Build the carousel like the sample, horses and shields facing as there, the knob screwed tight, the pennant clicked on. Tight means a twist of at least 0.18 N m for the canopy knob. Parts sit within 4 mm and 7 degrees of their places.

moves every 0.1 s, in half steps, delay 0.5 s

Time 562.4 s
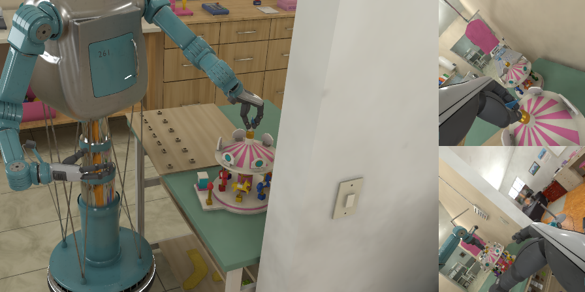C530 R423711586566494575575502434096t515488623i521606624m504606625e342700628 L540701636507600503409508459005t516464624i521445625m504443626e494664695

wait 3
L500506502
L500512502
L500518502500502500500
L500522502
L500524502500502502500
L500526502
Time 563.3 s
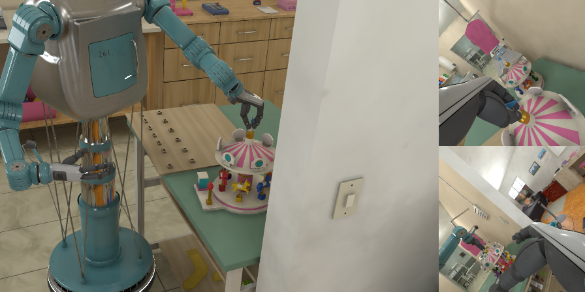C530 R423711586566494575575502434096t515488623i521606624m504606625e342700628 L540701637507600503409508459005t516464624i521445625m503444626e494664695

L500528502t499488496m501506498
L498528502502502502500t500487496m501505498
L498528502
L500530502
hold
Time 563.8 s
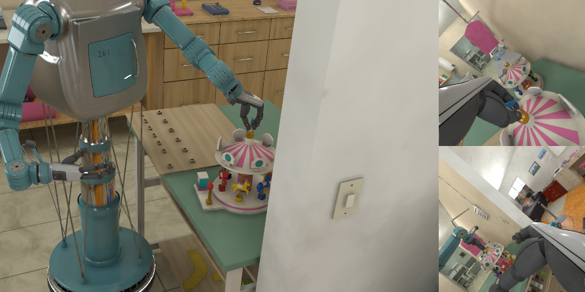C530 R422711586566494575575502434096t515488623i521606624m504606625e342700628 L540702636508600502409508460004t516464624i521446625m503444625e494664695

L498530502501500504500
L498532502
hold
hold
hold
